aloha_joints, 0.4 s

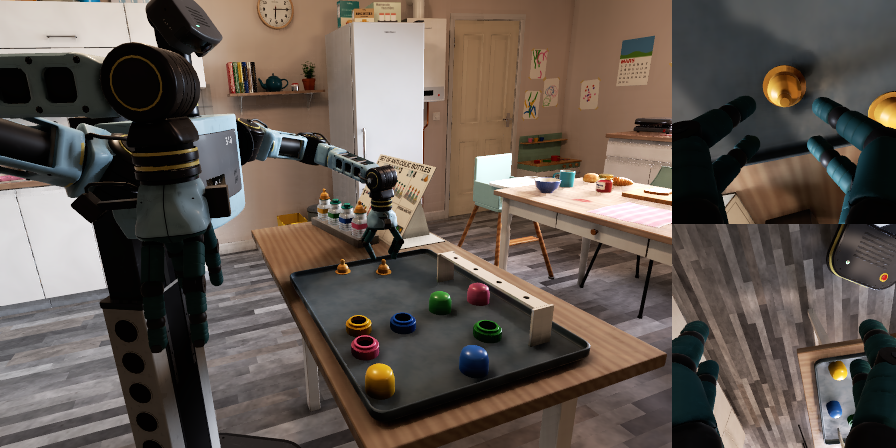R joints 46 124 -38 123 -64 88 80, 292 -449 293, 0 0 -100, -34 94 0, 112, tips 19 -66 131, 19 66 131, -19 66 131, -19 -66 131. L joints 63 67 -80 108 -105 79 -124, 433 305 59, 0 0 -100, -97 -26 0, 42, tips 18 29 131, 19 -29 131, -19 -29 131, -19 29 131. Torso joints 732. Base. Camera 528 -804 492, -19 94 -29, 98 19 -5
[1.096, 1.176, -1.393, 1.878, -1.825, 1.378, -2.166, 0.38, 0.018, 0.029, 0.131, 0.019, -0.029, 0.131, -0.019, -0.029, 0.131, -0.019, 0.029, 0.131, 0.810, 2.162, -0.671, 2.151, -1.122, 1.535, 1.391, 1.00, 0.019, -0.066, 0.131, 0.019, 0.066, 0.131, -0.019, 0.066, 0.131, -0.019, -0.066, 0.131, 0.732, 0.000, 0.000, 0.000]

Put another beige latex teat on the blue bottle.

[1.043, 1.142, -1.422, 1.821, -1.871, 1.306, -2.174, 0.38, 0.018, 0.029, 0.131, 0.019, -0.029, 0.131, -0.019, -0.029, 0.131, -0.019, 0.029, 0.131, 0.811, 2.163, -0.672, 2.152, -1.122, 1.534, 1.391, 1.00, 0.019, -0.066, 0.131, 0.019, 0.066, 0.131, -0.019, 0.066, 0.131, -0.019, -0.066, 0.131, 0.732, 0.000, 0.000, 0.000]
